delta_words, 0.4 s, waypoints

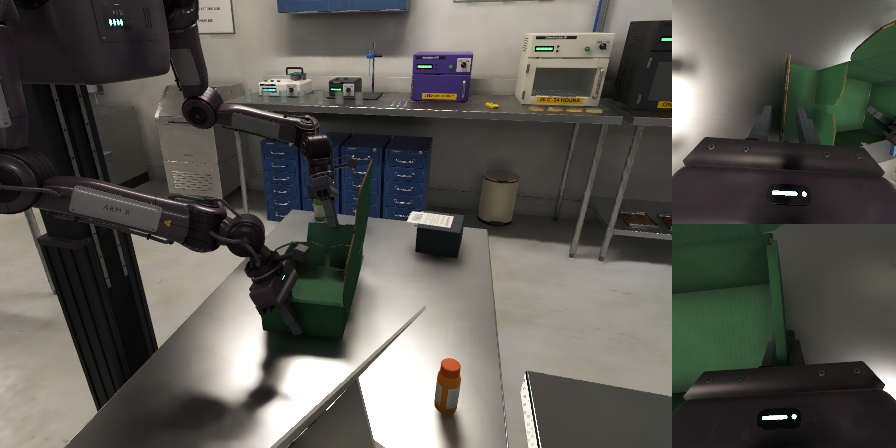R -80 524 660, 41 91 -9, -20 0 -98, 9. L -13 468 1010, 21 86 -46, -17 -43 -89, 35. Base. Camera 544, -1 42 91, 100 1 0

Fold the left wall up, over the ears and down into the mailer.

R left 2 down 14 away 3 tipright 2 close 5 L right 3 down 28 near 14 close 35 B500500500
